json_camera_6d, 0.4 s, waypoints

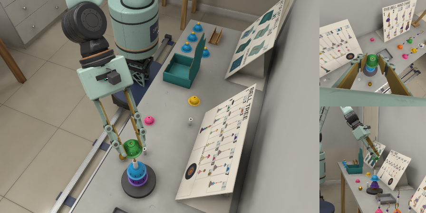R -83 104 712, 30 90 32, -88 39 -28, 47. Base. Camera 935, -1 -60 -80
{"arm": {"position": [-0.083, 0.104, 0.712], "rotation": [0.376, 0.198, -0.905, -0.878, 0.390, -0.280], "gripper": 0.047}, "base": [0.000, 0.000, 0.000]}

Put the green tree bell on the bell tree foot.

{"arm": {"position": [-0.083, 0.135, 0.754], "rotation": [0.376, 0.198, -0.905, -0.877, 0.390, -0.280], "gripper": 0.033}, "base": [0.000, 0.000, 0.000]}
